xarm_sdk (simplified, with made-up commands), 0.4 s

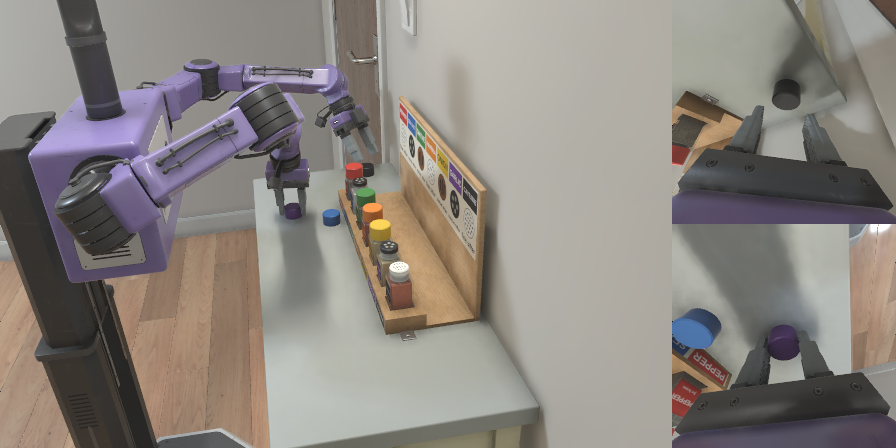R 366 199 24, 3 19 -98, -99 16 0, 40. L 579 397 60, 34 -39 -86, 76 66 0, 54. Base. Camera 340 -1089 660, 9 88 -47, 99 -13 -7
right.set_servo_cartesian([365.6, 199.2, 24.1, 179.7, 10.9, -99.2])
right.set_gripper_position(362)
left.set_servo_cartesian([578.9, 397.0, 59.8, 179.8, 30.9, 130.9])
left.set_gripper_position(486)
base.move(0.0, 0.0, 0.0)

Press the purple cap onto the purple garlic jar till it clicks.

right.set_servo_cartesian([382.1, 160.5, 72.5, 179.8, 10.9, -101.4])
right.set_gripper_position(272)
